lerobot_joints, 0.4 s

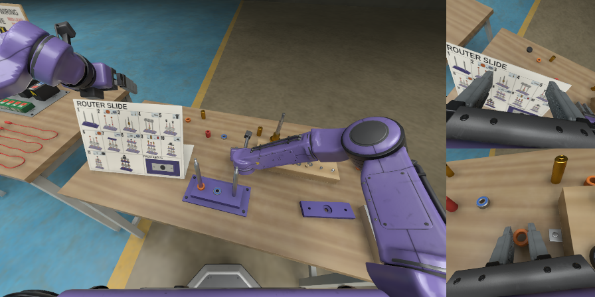R joints 102 15 45 94 19 62 100, 629 -82 26, 77 -4 -64, -5 -100 0, 27. L joints 161 59 38 111 71 70 31, 574 311 371, 71 5 -71, 7 -100 0, 94. Torso joints 684. Base. Head 0 50. Camera 128 0 635, 64 0 -77, 0 -100 0
{"right_j1.pos": 101.8, "right_j2.pos": 15.3, "right_j3.pos": 45.3, "right_j4.pos": 94.0, "right_j5.pos": 19.0, "right_j6.pos": 62.3, "right_j7.pos": 100.2, "right_grip.pos": 29, "left_j1.pos": 161.0, "left_j2.pos": 58.6, "left_j3.pos": 37.8, "left_j4.pos": 111.4, "left_j5.pos": 70.8, "left_j6.pos": 70.3, "left_j7.pos": 30.6, "left_grip.pos": 100, "t1.pos": 683.6, "forward.pos": 0.0, "left.pos": 0.0, "turn_left.pos": 0.0, "pan.pos": -0.1, "tilt.pos": 50.0}

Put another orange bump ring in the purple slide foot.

{"right_j1.pos": 114.2, "right_j2.pos": 18.3, "right_j3.pos": 49.0, "right_j4.pos": 101.6, "right_j5.pos": 30.5, "right_j6.pos": 68.0, "right_j7.pos": 92.2, "right_grip.pos": 24, "left_j1.pos": 161.0, "left_j2.pos": 58.6, "left_j3.pos": 37.7, "left_j4.pos": 111.4, "left_j5.pos": 70.8, "left_j6.pos": 70.3, "left_j7.pos": 30.6, "left_grip.pos": 100, "t1.pos": 683.7, "forward.pos": 0.0, "left.pos": 0.0, "turn_left.pos": 0.0, "pan.pos": -0.1, "tilt.pos": 50.0}
